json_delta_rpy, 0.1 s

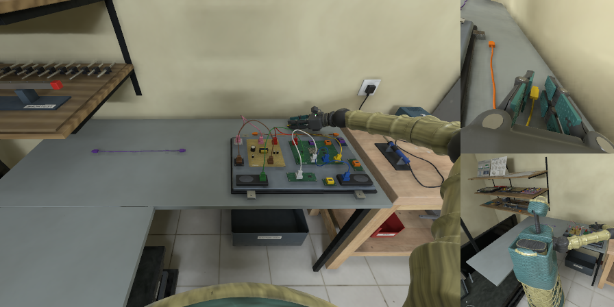R 931 -533 890, 62 66 -42, 73 -68 0, 24. Base. Head -12 42. Camera 132 -19 1487, 72 -16 -67, -21 -98 0

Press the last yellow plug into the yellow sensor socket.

{"arm": {"position": {"x": -0.4, "y": 0.4, "z": 0.0}, "grip": 0.00}}
